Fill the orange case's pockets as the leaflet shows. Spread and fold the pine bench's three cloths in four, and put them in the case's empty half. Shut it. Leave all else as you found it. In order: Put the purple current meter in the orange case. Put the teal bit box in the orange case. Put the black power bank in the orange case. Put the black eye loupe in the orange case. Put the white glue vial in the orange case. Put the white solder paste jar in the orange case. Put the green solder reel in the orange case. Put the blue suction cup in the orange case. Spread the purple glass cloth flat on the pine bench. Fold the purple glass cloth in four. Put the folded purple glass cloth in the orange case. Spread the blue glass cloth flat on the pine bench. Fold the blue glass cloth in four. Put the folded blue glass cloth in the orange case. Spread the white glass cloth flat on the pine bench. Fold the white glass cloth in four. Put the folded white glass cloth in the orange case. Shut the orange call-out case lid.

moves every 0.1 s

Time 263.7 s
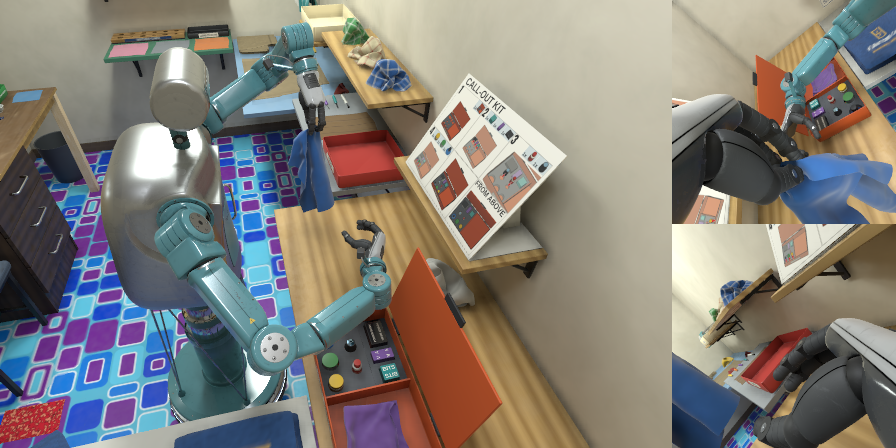C542 R511691464435512575575499566039t515520624i521574625m504574625e467688369 L484635503500600500453500588000t518455622i526442625m505448623e448628577

R498504502497494488500
R497505502497492485500t500499500
R496505503496491483500
R497505503496491483500
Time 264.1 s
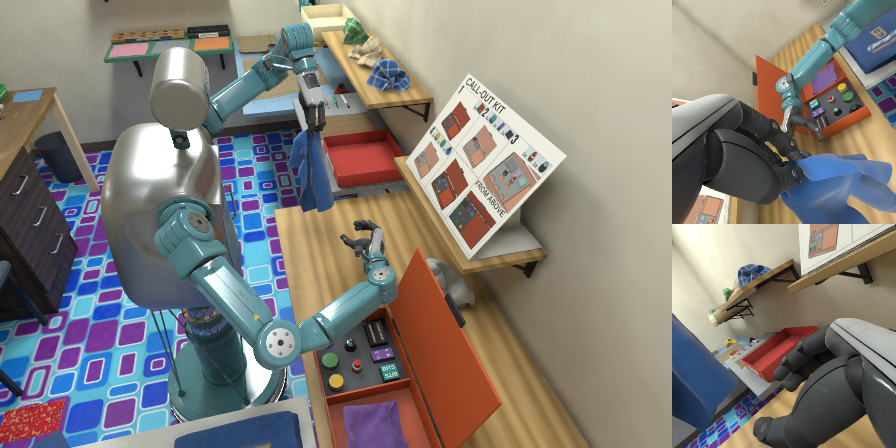C542 R510694465431528567567488574040t515519624i521574625m504574625e470688372 L484635503500600500453500588000t518455622i526442625m505448623e448628577

R497505503496492483500
R496506503496492483500
R495506503496491483500
R496505503496491483500
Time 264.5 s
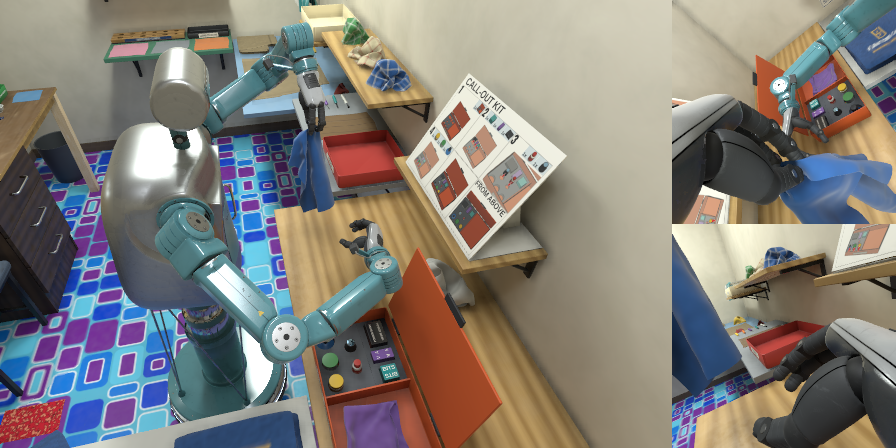C542 R508697465433549556553478582040t515519624i521574625m504574625e472687375 L484635503500600500453500588000t518455622i526442625m505448623e448628577

R496506503496491483500
R495506503496491484500m500501500
R495506503496491484500
R495505502496492483500e505493501
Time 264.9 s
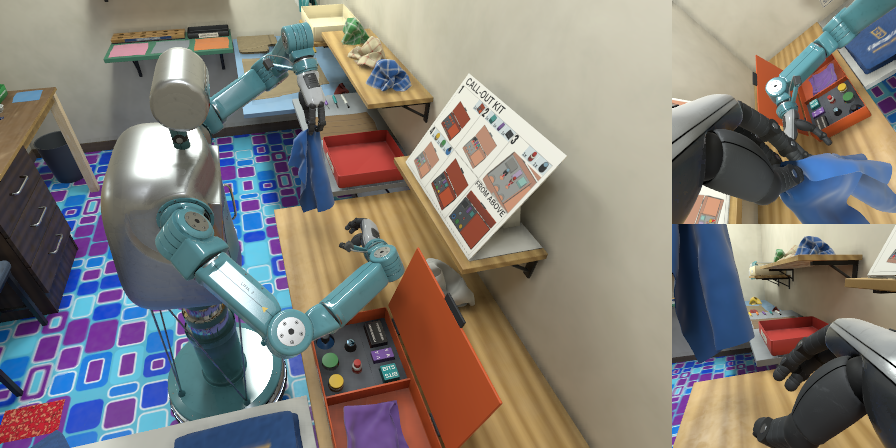C542 R507700466440567545536473589040t515519624i521574625m504575625e475685377 L484635503500600500453500588000t518455622i526442625m505448623e448628577

R495505502496492483500e504493500
R495506502496491483500e504494501
R494506503497491483500
R494506504497491483500
